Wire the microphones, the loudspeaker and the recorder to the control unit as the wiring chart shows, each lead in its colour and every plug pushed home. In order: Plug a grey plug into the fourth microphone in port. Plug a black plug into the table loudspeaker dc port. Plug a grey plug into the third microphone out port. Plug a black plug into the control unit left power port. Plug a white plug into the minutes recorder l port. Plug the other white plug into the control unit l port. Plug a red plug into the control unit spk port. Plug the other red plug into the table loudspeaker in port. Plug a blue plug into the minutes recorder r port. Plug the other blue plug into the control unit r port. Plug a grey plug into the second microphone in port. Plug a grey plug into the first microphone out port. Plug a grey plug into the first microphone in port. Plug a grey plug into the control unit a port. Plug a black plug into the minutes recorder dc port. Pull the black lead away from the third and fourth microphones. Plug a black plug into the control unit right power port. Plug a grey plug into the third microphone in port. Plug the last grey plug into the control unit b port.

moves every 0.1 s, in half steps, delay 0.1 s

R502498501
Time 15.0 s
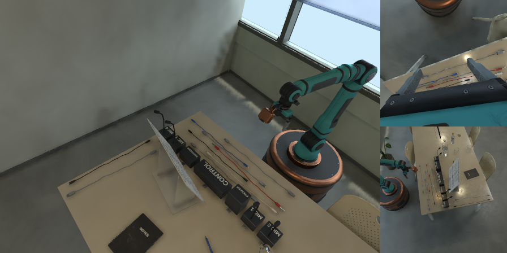C544 R645731504500600500553500415110

E500509
E501532
E501566
E502600
E502626
E503640
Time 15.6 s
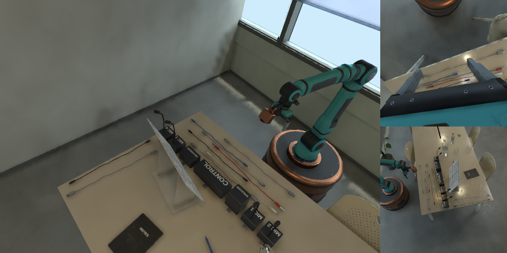C544 R645731504500600500553500415110

E503640
E502624
E502596
E501559
hold
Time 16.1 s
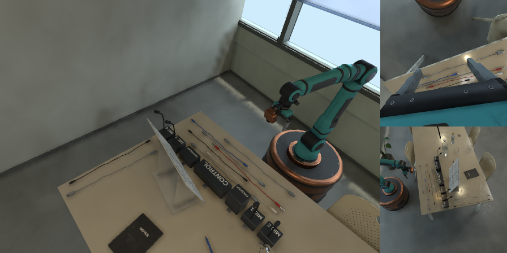C544 R645731504500600500553500415110

hold
hold
hold
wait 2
R468510499497512505460
R431524497495526508460
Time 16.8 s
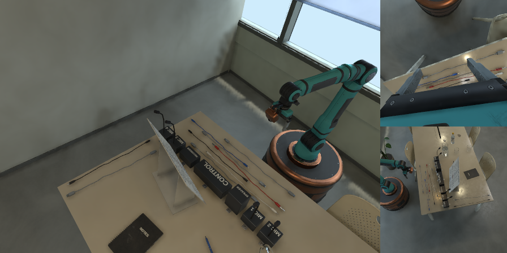C544 R644731504499600500552500414104

R391538495494540513460
R373544495494546515460
R366546496494550519462
R363548497495550519500
R364548496499550520500
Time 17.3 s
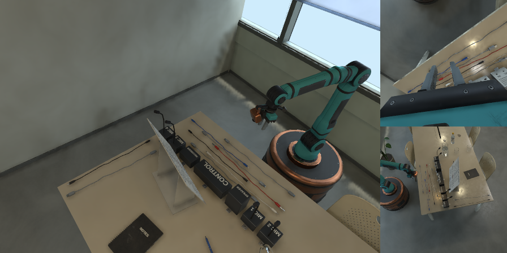C544 R615741503488599497518500402025

R363548495500550522500
R364548496500550522500
R364546495501550522500
R363546494503552520500
R364548492505552520500
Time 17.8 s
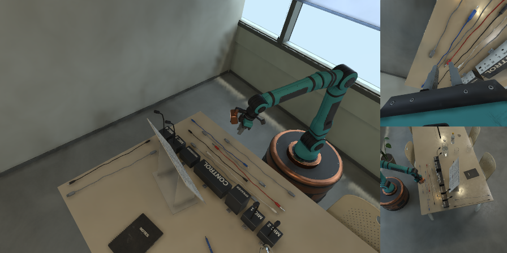C544 R587752502475597505482500402025

R363548494507550521500
R366546494509550520500
R368546493510550520500
R371544493511548517500
R382542495511544514500
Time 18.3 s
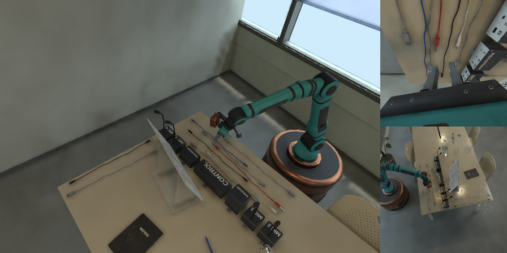C544 R555763501467592522445500417025

R396534496509538513500
R419526497509532511500
R442518497508524509500
R469508498
hold
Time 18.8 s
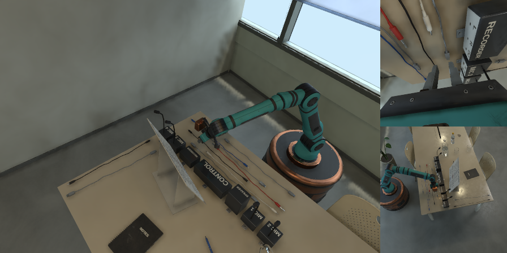C544 R535771500468587537424500434025

R500496500
hold
hold
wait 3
R504494498
hold
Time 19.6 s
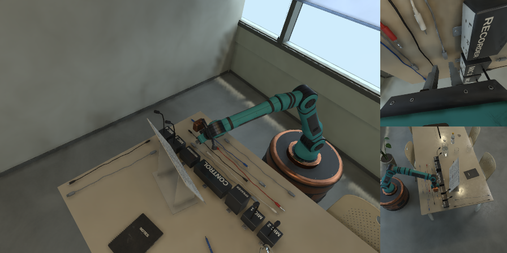C544 R534771500468587538424500435025

hold
hold
R493518508500500500503
R484540515500498500500
R476558522
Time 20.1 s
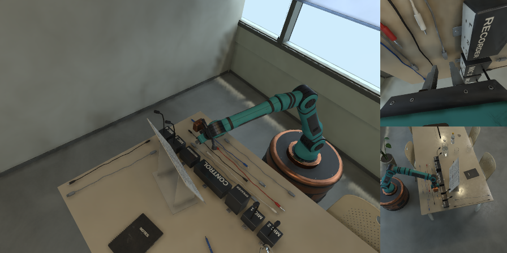C544 R532776501468587538425500434028

R476556522500496500500
R481546518
R487534512
R493518505
R499504501
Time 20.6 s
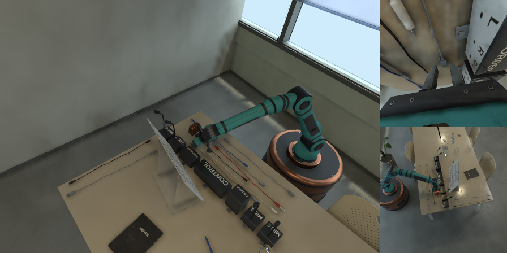C544 R528785504467587537426500433028

hold
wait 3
R503502500
R503506500
R503508500
R500508500
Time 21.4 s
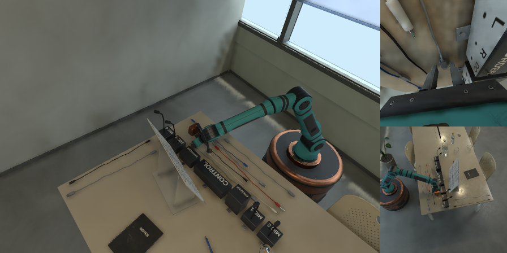C544 R528786505467587537426500433028

R500508500
R501508499
R503508500
R503508500
R503508500
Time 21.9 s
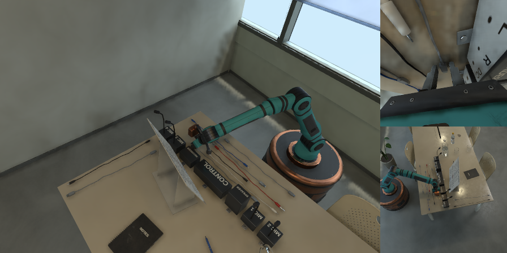C544 R528789505467587537426500433029

R503512500
R503496500
hold
hold
hold
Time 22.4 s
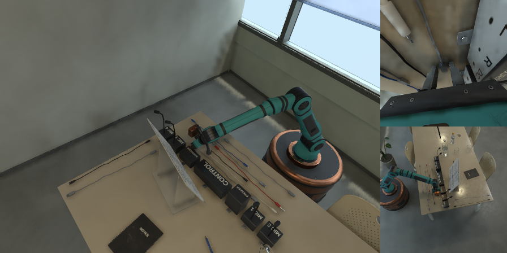C544 R528789505467587537426500433028

hold
hold
R503496500500498500471
hold
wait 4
R500462500
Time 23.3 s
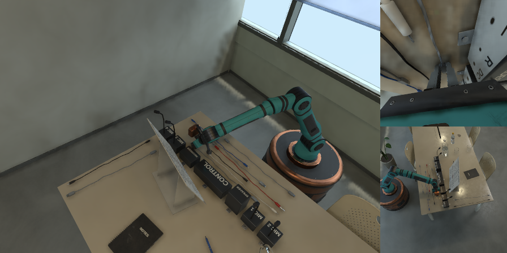C544 R528788505467587537426500433015

R499428504501494501500
R491412516500476503500
R483424530499458501500
R474448542500444500500
R472464544500438500500
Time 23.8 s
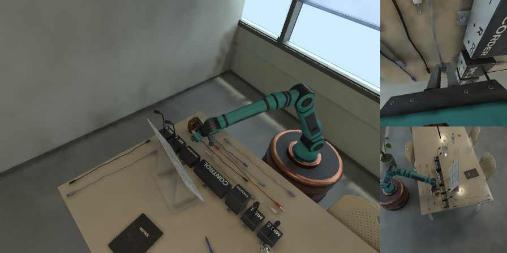C544 R524773510458587527447501415015

R473472545499436503500
R474474544499436503500
R476478545499436503500
R474486544500436500500
R474498544500436500500
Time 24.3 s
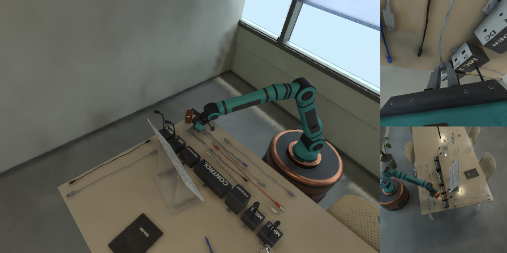C544 R518769521450587503496500400015

R474504545500436500500
R478510544498436500500
R477512544498436500500
R476516544500436502500
R476520541499438502500
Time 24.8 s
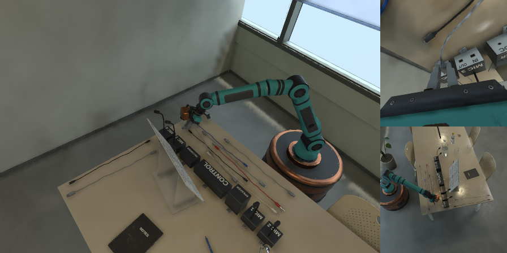C544 R512772530455587480540500409015

R469530526500448500500
R464538507500460500500
R462544488500476500500
R469538481
R483520483
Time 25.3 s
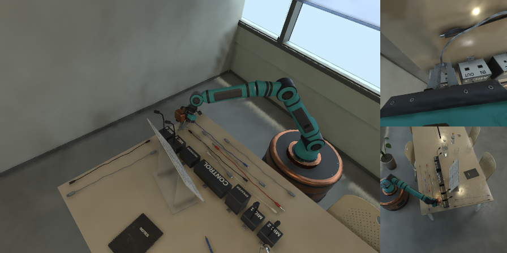C544 R504782531462587468565500424015

hold
hold
hold
hold
R492498491
R483498483500498500500
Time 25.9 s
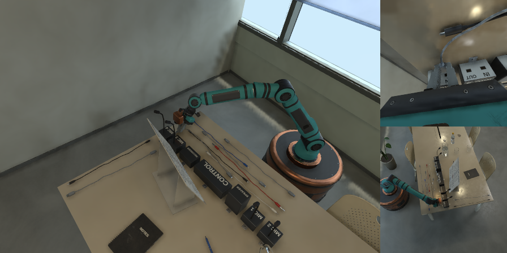C544 R503782530462587468565500424015

R481498482
R486496485
R491494489
R491494489
R489498491
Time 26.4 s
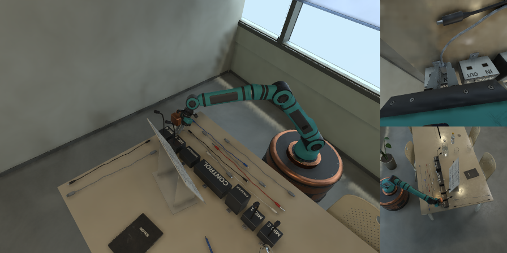C544 R499783527462587467565500424015

R489498488
R488498487
R488498487
R486498488
R494498495
